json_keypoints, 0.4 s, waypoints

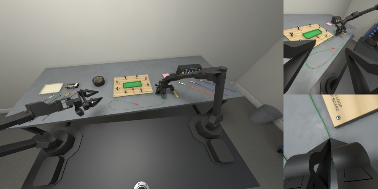R 439 -205 812, 3 40 -92, 100 -9 0, 1. L 278 231 1030, 50 -81 -30, -84 -54 7, 66. Camera -131 -7 1502, 64 -6 -77, -10 -100 0
{"right": {"points": [435.7, -252.7, 922.4, 429.1, -204.3, 812.3, 449.7, -206.1, 812.2]}, "left": {"points": [217.7, 328.1, 1066.2, 242.2, 207.6, 1032.9, 314.1, 254.4, 1027.3]}}

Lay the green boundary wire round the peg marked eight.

{"right": {"points": [444.1, -257.1, 935.4, 438.0, -208.9, 825.2, 458.0, -209.8, 825.5]}, "left": {"points": [217.7, 328.2, 1066.2, 242.2, 207.6, 1032.8, 314.1, 254.4, 1027.3]}}
